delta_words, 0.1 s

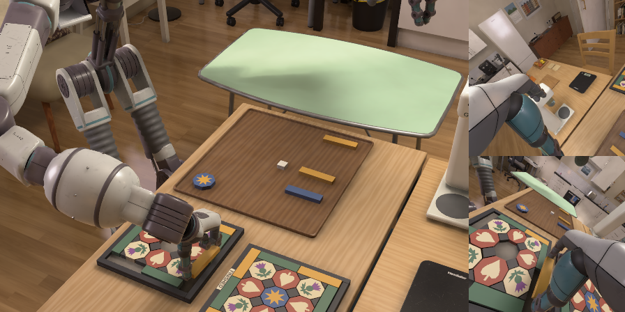R -87 1072 1070, 3 100 3, 56 -4 83, 67, tips 21 -1 153, 22 115 155, 9 56 78. L 370 636 1437, 0 100 0, -65 0 76, 119, tips 22 14 152, 30 -130 154, 6 -130 154. Camera 1135, -1 59 80, 100 1 0

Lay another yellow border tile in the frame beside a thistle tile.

R left 17 down 5 near 19 ccw 5 tipleft 1 close 15t500510501i501490501m500499501 L right 0
